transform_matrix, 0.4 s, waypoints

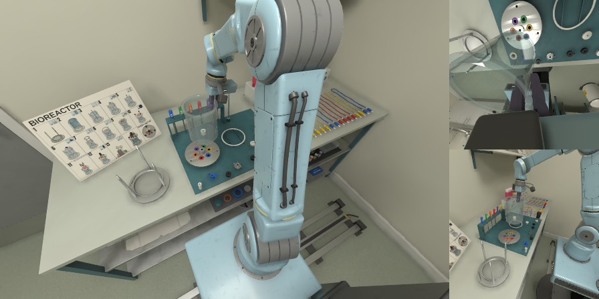R 505 -48 308, 1 17 -99, 3 -99 -17, 10. Base. Camera 8 151 710, 56 -28 -78, -45 -89 0
matrix: 0.999 0.032 0.009 0.505 0.030 -0.985 0.169 -0.048 0.014 -0.169 -0.986 0.308; gripper: 0.010
base: 0.000 0.000 0.000

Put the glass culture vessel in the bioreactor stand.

matrix: 0.941 0.334 -0.049 0.499 0.337 -0.924 0.178 0.103 0.014 -0.184 -0.983 0.331; gripper: 0.000
